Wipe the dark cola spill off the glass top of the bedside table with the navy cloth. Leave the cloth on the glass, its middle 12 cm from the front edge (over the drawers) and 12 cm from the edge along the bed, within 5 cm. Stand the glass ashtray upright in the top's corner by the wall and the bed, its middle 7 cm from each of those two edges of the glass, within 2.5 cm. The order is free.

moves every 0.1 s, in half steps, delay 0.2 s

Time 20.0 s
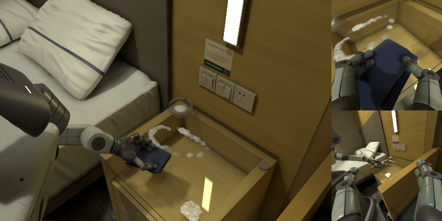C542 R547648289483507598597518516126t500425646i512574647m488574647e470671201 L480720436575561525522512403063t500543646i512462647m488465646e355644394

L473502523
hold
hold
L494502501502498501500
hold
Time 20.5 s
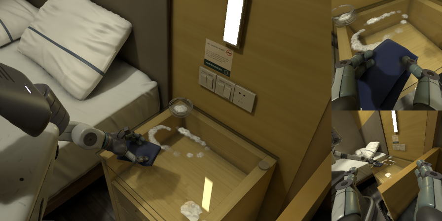C542 R547648289483507598597518516126t500425646i512574647m488574647e470671201 L474720441574561529527512405063t500543646i512462647m488465646e354638396

hold
L497478501500500500500
L496450499t500503500i500495500m500494501
L492428497499498497500t500510500i500486500m500485501
L488418497496496495500t500515500i500481500m500479500e484482456
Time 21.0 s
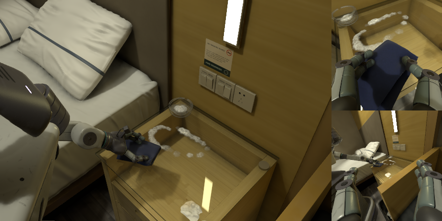C542 R547648289483507598597518516126t500425646i512574647m488574647e470671201 L474717441573561530528512405063t500543646i512462647m488464646e353639394

L478410493491492492500e482490423
L473406489486488488500e489508394
L476420489489490488500t500503500e498514402
L482440491492492490500m500498500e505516424
L491468496496496495500i500499500e503508463
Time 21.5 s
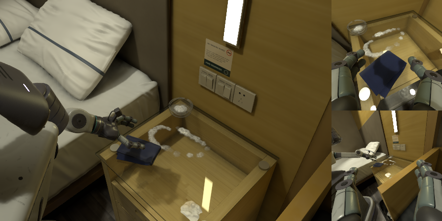C542 R547648289483507598597518516126t500425646i512574647m488574647e470671201 L470696440575559530535504406098t500558646i512443647m488443647e349635377

Le501506488
hold
hold
hold
hold
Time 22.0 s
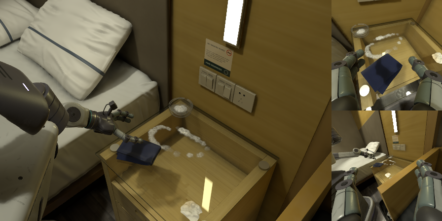C542 R547648289483507598597518516126t500425646i512574647m488574647e470671202 L468690439576557531537500407100t500559646i512442647m488442647e349637367

hold
hold
hold
hold
hold
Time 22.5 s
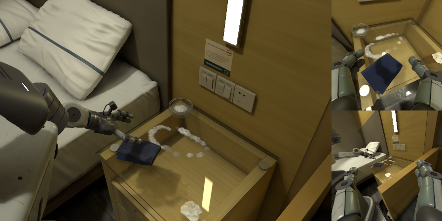C542 R547648289483507598597518516126t500425646i512574647m488574647e470671202 L468690439576557531537501407100t500559646i512442647m488442647e349637367

hold
hold
hold
hold
hold
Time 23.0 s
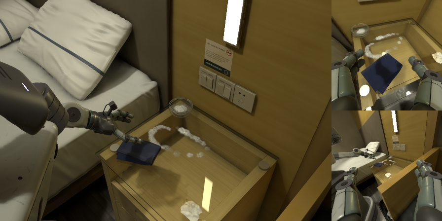C542 R547648289483507598597518516126t500425646i512574647m488574647e470671202 L468690439576557531537501407100t500559646i512442647m488442647e349637367

hold
hold
hold
hold
hold
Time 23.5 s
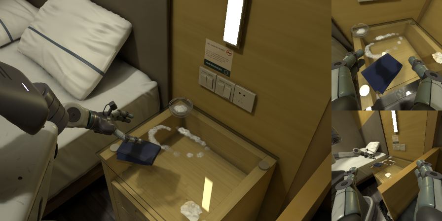C542 R547648289483507598597518516126t500425646i512574647m488574647e470671202 L468690439576557531537501407100t500559646i512442647m488442647e349637367

done
